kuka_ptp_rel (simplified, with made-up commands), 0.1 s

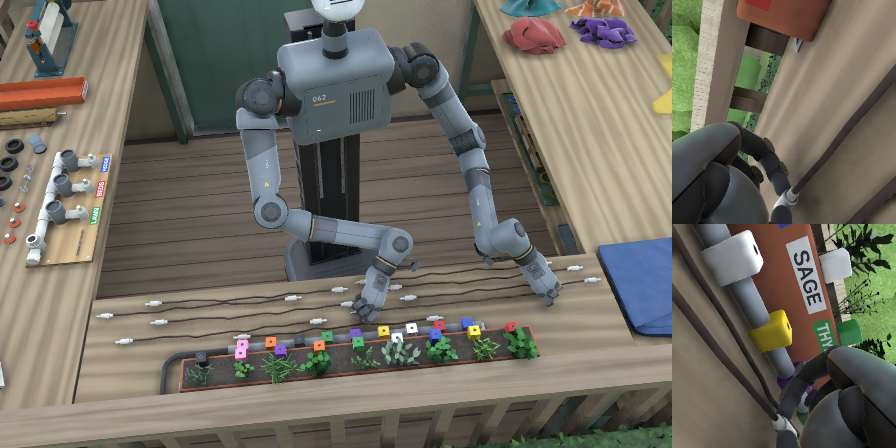R joints 43 17 -76 80 -2 -110 83, 541 -88 13, -4 -58 -81, 91 -35 21, 0, tips 16 35 107, 25 58 109, 6 44 66, -13 40 59. L joints 14 32 -19 80 -13 -57 23, 632 432 13, 5 58 -82, -100 -3 -8, 0, tips 17 -35 107, 25 -58 109, 6 -44 66, -13 -41 58. Torso joints 733. Base. Camera 1265 -318 1412, -59 14 -80, 27 96 -3

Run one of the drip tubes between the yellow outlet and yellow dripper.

R: PTP_REL {A1 0.06, A2 -0.09, A3 0.01, A4 -0.15, A5 0.03, A6 0.05, A7 -0.01}
R: SET_thumb({thumb_x 0.2, thumb_y 1.9, thumb_z 0.1})
R: SET_index({index_x 0.0, index_y -2.0, index_z -1.0})
R: SET_middle({middle_x 0.0, middle_y 0.0, middle_z -0.9})
L: PTP_REL {A1 -0.07, A2 0.09, A3 0.08, A4 0.11, A5 0.10, A6 0.00, A7 -0.09}
L: SET_thumb({thumb_x 0.1, thumb_y -0.9, thumb_z -1.0})
L: SET_index({index_x -1.0, index_y 1.1, index_z -0.9})
L: SET_middle({middle_x 0.0, middle_y 0.0, middle_z -1.2})
L: SET_ring({ring_x -0.1, ring_y -0.8, ring_z -1.5})
